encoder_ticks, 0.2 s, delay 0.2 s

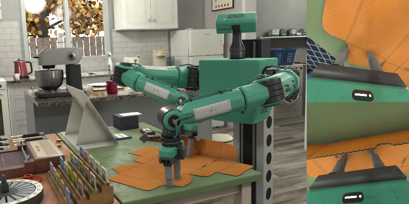R joints 98 21 -108 115 78 -74 96, 498 -16 17, 21 1 -98, -1 100 0, 66. L joints 92 15 -105 51 103 -82 -40, 763 145 14, -6 -1 -100, -96 -27 6, 59. Torso joints 516. Base. Camera 1717 888 457, -75 -64 -15, -65 76 -4
3166,2283,825,3353,2938,1204,3137,66,3096,2223,850,2631,3223,1114,1590,59,516,0,0,2048

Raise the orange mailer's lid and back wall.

3150,2282,812,3344,2921,1216,3143,66,3137,2263,842,2747,3176,1146,1666,58,515,0,0,2048
